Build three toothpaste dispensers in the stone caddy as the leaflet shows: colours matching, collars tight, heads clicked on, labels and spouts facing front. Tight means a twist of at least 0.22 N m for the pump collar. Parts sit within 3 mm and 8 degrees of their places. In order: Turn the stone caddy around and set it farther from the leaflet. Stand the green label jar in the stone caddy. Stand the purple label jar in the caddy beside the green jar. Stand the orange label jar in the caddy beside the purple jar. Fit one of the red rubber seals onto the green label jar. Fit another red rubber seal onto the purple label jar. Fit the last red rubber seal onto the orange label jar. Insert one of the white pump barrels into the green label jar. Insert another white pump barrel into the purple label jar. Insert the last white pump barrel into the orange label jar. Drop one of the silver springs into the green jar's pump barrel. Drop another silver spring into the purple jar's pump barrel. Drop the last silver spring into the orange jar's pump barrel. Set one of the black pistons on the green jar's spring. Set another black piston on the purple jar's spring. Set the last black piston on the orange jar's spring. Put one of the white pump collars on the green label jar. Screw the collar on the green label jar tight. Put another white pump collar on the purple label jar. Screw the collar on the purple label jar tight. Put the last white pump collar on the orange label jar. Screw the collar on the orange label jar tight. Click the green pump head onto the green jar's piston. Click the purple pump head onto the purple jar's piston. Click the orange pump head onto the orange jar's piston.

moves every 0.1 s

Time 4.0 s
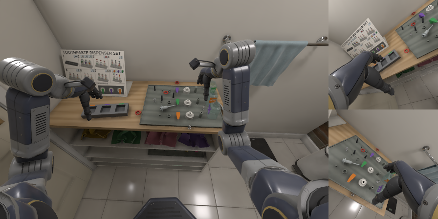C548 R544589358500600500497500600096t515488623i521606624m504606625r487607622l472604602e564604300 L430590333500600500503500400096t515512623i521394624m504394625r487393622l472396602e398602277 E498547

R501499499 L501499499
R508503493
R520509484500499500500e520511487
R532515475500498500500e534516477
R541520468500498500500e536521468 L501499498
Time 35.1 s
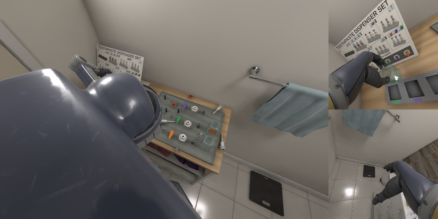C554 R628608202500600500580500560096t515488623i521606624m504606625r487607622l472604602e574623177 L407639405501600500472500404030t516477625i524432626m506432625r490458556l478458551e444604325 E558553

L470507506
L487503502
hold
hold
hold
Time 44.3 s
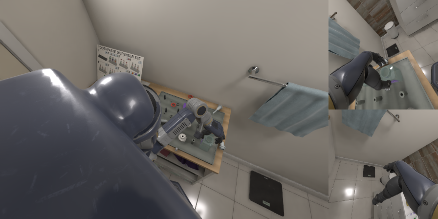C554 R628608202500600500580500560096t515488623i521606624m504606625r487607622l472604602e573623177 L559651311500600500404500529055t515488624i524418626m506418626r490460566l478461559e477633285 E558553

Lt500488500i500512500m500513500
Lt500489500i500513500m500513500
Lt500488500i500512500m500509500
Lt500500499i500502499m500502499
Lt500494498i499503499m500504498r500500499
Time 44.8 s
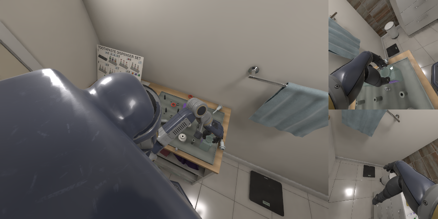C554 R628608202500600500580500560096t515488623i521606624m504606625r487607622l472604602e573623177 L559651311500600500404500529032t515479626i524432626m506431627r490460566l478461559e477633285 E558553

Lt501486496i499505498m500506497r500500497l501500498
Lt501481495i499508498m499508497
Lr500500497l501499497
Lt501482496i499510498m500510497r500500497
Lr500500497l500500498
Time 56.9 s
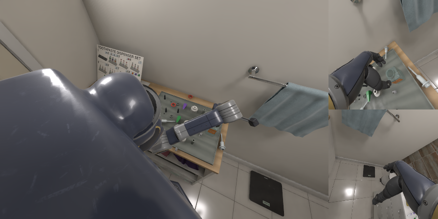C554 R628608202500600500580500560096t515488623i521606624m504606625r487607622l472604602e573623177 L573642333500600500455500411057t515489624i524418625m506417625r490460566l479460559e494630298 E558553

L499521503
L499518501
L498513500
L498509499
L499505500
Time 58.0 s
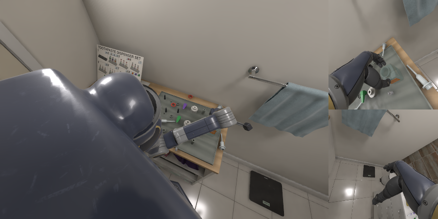C554 R628608202500600500580500560096t515488623i521606624m504606625r487607622l472604602e573623177 L573651334500600500457500410040t515481624i523426625m506425625r490460566l479460559e491632294 E558553

Lt500489500i500512500m500512500
Lt500495501i500511500m500511500
Lt500497499i500501499m500501499r500500499
Lt501489497i499502498m500502497r500500497l500500498
Lt502482495i499503498m499503497
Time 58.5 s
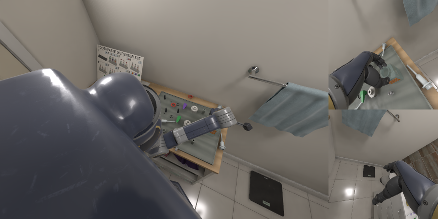C554 R628608202500600500580500560096t515488623i521606624m504606625r487607622l472604602e573623177 L573651334499600500457500410032t515477624i524430625m507430625r490460564l479460558e491632294 E558553

Lt501485497i499506499m499506498r500500497l501500497
Lt501485497i499510498m500509498r500500497
Lr500500497l501499498
Lr500500497l500500498
Lt501484496r500500497l500500498
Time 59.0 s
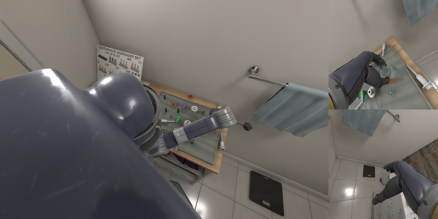C554 R628608202500600500580500560096t515488623i521606624m504606625r487607622l472604602e573623177 L573651334500600500457500410031t515477624i524431625m507431625r490460560l479460554e491632294 E558553

L498497500
L495483501r500499497l500499498
L490468504
L475462510
L459464516r500499499l500499499
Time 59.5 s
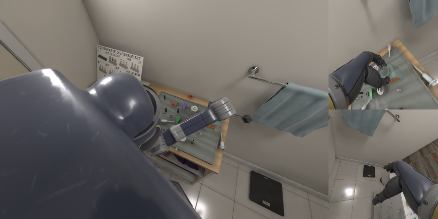C554 R628608202500600500580500560096t515488623i521606624m504606625r487607622l472604602e573623177 L565638337500600500457500410031t515477624i524431625m507431625r490459557l479459552e492631296 E558553

L448473520
L443481522
L442487522r499499499
L441491522
L441495523501500500500
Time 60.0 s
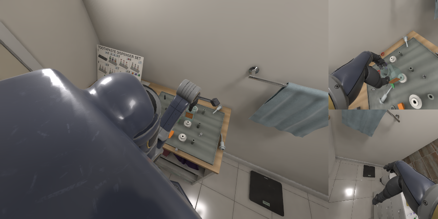C554 R628608202500600500580500560096t515488623i521606624m504606625r487607622l472604602e573623177 L534630349500600500457500410031t515477624i524431625m507431625r490458556l478458551e484633289 E558553

L441497523
L441498523500501500500
L441499523
L441501523
L441503523
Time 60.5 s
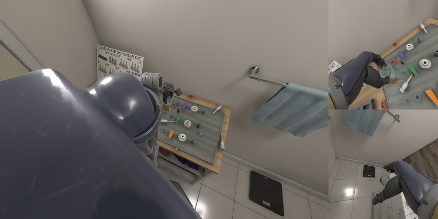C554 R628608202500600500580500560096t515488623i521606624m504606625r487607622l472604602e574623177 L502630362501600500456500410031t515477624i524431625m507431625r490458556l478458551e482633286 E558553

L441504523e493498516
L441504522
L441505522
L442506523
L441508522
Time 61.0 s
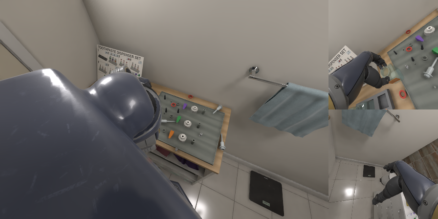C554 R628608202500600500580500560096t515488623i521606624m504606625r487607622l472604602e574623177 L469633375501600500456500410031t515477624i524431625m507431625r490458556l478458551e477631298 E558553

L442509522
L443510521
L446510520
L456511517501500501500
L468511512
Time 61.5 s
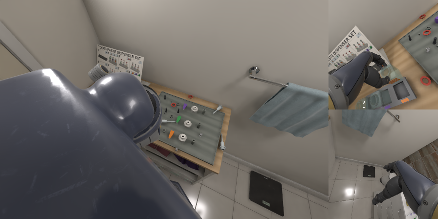C554 R628608202500600500580500560096t515488623i521606624m504606625r487607622l472604602e574623177 L442640386501600500455500411031t515477624i524431625m507431625r490458556l478458551e467625311 E558553

L484507505
L496501500
hold
hold
L500499499
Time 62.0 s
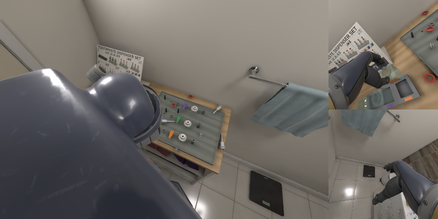C554 R628608202500600500580500560096t515488623i521606624m504606625r487607622l472604602e574623177 L439641387500600500456500410031t515477624i524431625m507431625r490458556l478458551e466624312 E558553

hold
hold
L500499498
hold
hold
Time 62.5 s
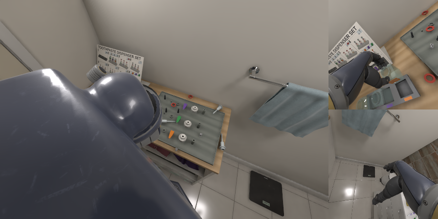C554 R628608202500600500580500560096t515488623i521606624m504606625r487607622l472604602e574623177 L439641387500600500456500410031t515477624i524431625m507431625r490458556l478458551e466624312 E558553

hold
L494500487500501500500
L488502476
L485503472
L486503475
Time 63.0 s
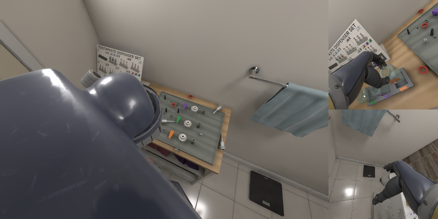C554 R628608202500600500580500560096t515488623i521606624m504606625r487607622l472604602e574623177 L434643378500600501455500411031t515477624i524431625m507431625r490458556l478458551e466626308 E558553

L492503485
L498503495
hold
hold
hold
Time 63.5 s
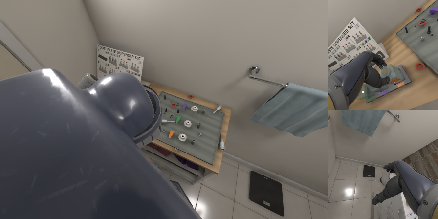C554 R628608202500600500580500560096t515488623i521606624m504606625r487607622l472604602e574623177 L433644376500600500455500411031t515477624i524431625m507431625r490458556l478458551e466627306 E558553

L499499499
hold
L499501499
L500503499
L500505499
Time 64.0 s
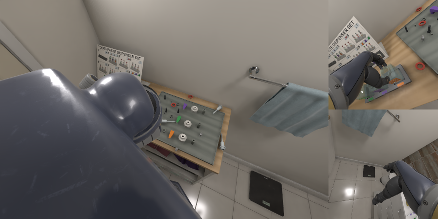C554 R628608202500600500580500560096t515488623i521606624m504606625r487607622l472604602e574623177 L433646376500600500455500411031t515477624i524431625m507431625r490458556l478458551e466627306 E558553

L500505499
L499504499
L499504499
L499505499
L500505499
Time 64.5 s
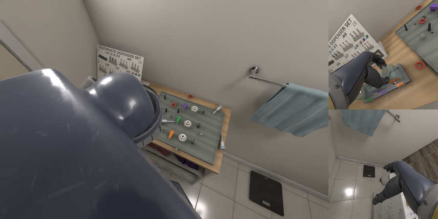C554 R628608202500600500580500560096t515488623i521606624m504606625r487607622l472604602e574623177 L433649376500600500455500411031t515477624i524431625m507431625r490458556l478458551e467627305 E558553

L500504498
L500504498
L499503499
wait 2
Lt501485497i499508499m499507498r500499500
Lt501493499i499504499m500503499
L500499499t500501500i500499500m500499500r500501500
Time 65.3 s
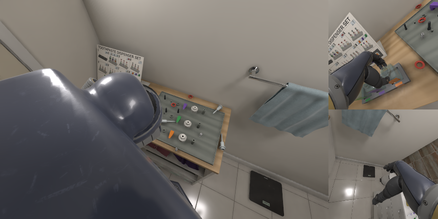C554 R628608202500600500580500560096t515488623i521606624m504606625r487607622l472604602e574623177 L433651376500600500455500411031t515477624i524431626m506431625r490457556l478458551e467628304 E558553

L500497499t500502500i500498500m500498500r500501500
L500488499t500503500i500497500m500497500
L502479500t500503500i500496500m500496500
L507477501500501499500t500509500i500491500m500490500r500501502l500501501
L510480502i500491500m500490500r500501506l500500503
